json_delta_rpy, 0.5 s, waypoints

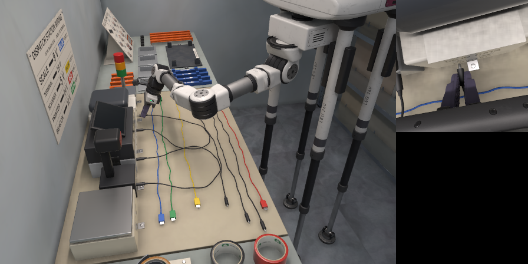R 698 -381 869, 41 -15 -90, -34 -94 0, 10. Base. Camera 1072 865 1649, -38 -72 -57, -88 48 -2

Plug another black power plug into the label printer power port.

{"arm": {"position": {"x": 22.4, "y": -6.0, "z": 0.4}, "rotation": {"roll": -0.1, "pitch": 0.0, "yaw": -0.1}, "grip": 0.00}, "base": {"forward": -0.4, "left": 0.1, "turn_left": 0.0}}
